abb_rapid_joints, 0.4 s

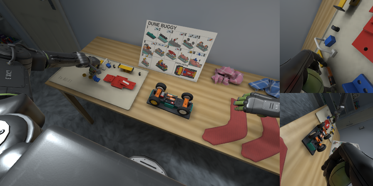R joints 40 68 -45 99 114 -55 -90, 475 -268 160, 43 17 -89, -7 99 15, 0, tips 21 44 80, 17 48 124, 6 43 75, -10 40 66, -22 39 60. L joints 80 61 -120 66 49 -20 36, 547 560 21, 3 39 -92, -100 7 0, 38, tips 15 -11 124, 15 -83 125, 7 -44 74, -10 -40 66, -22 -39 60. Torso joints 446. Base. Head 22 55. Camera 90 28 624, 53 22 -82, 38 -93 0
T_ROB_R: MoveAbsJ [39.9,67.9,-45.2,99.4,114.2,-54.7,-90.1], vmax, fine, tool0;
T_ROB_R: g_MoveTo 0.0;
T_ROB_R: Set_thumb [20.8,44.5,80.0];
T_ROB_R: Set_index [17.2,47.6,124.5];
T_ROB_R: Set_middle [5.7,43.1,74.6];
T_ROB_R: Set_ring [-9.8,40.3,66.2];
T_ROB_R: Set_little [-22.4,39.0,59.6];
T_ROB_L: MoveAbsJ [79.5,61.4,-120.3,65.5,49.4,-20.0,35.6], vmax, fine, tool0;
T_ROB_L: g_MoveTo 37.8;
T_ROB_L: Set_thumb [15.2,-10.6,124.4];
T_ROB_L: Set_index [15.5,-83.1,125.4];
T_ROB_L: Set_middle [6.6,-43.7,74.0];
T_ROB_L: Set_ring [-10.0,-40.1,65.7];
T_ROB_L: Set_little [-21.6,-39.0,59.7];
Set_torso [445.6];
Set_base [0.0,0.0,0.0];
Set_head [22.3,54.7];

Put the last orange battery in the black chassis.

T_ROB_R: MoveAbsJ [40.0,67.8,-45.2,99.3,114.1,-54.7,-90.0], vmax, fine, tool0;
T_ROB_R: Set_thumb [20.8,44.6,80.0];
T_ROB_R: Set_index [17.1,47.5,124.7];
T_ROB_R: Set_middle [5.9,43.6,74.9];
T_ROB_R: Set_ring [-9.8,40.3,66.1];
T_ROB_R: Set_little [-22.4,39.0,59.5];
T_ROB_L: MoveAbsJ [78.8,61.1,-120.0,65.1,48.8,-19.7,36.2], vmax, fine, tool0;
T_ROB_L: g_MoveTo 31.3;
T_ROB_L: Set_thumb [14.8,-15.4,124.4];
T_ROB_L: Set_index [15.3,-78.0,125.3];
T_ROB_L: Set_middle [6.6,-43.7,74.1];
T_ROB_L: Set_ring [-10.0,-40.1,65.4];
T_ROB_L: Set_little [-21.0,-39.1,59.1];
Set_base [0.1,0.1,0.0];
